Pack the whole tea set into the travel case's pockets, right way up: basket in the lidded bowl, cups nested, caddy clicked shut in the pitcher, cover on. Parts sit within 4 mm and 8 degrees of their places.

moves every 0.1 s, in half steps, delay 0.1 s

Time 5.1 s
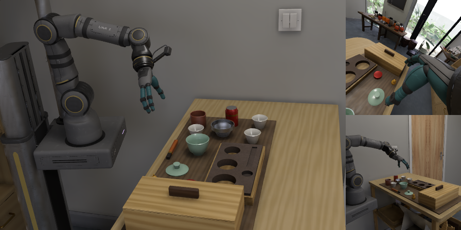C525 R478632553534593485475493403081t513484600i518594601m503595602e391581607

R559540540507450505500
R563542541507450505500
R569548543504450506500
R573556548504450506500
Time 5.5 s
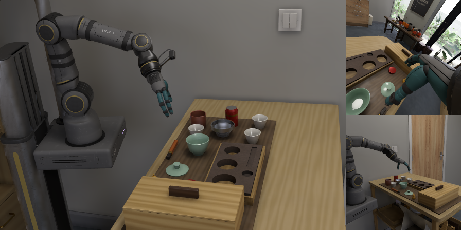C525 R487639560533594498503496400081t513484600i518594601m503595602e393580606

R575566550505450504500
R573574548505454504500
R567588543506466502500
R556600538
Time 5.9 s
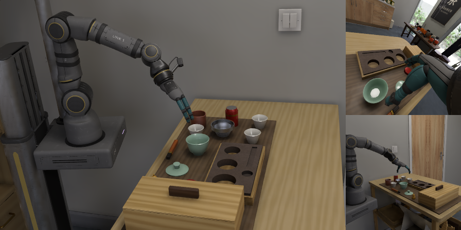C525 R499649568530595508529499404081t513484600i518594601m503595602e401580606

R539592527502492501500
R520574515
R508548506
R502528501
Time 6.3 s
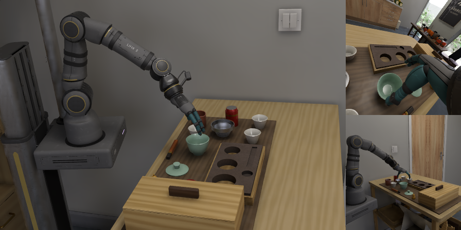C525 R505663572528595511535500406081t513484600i518594601m503595602e413581607

R501514498
R501506498
hold
hold
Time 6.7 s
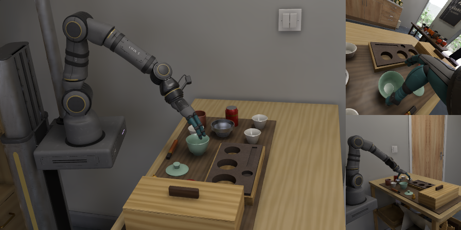C525 R505666572529595511535500406081t513484600i518594601m503595602e415581607

hold
R501516503
R503534508
R504552510
R504560510
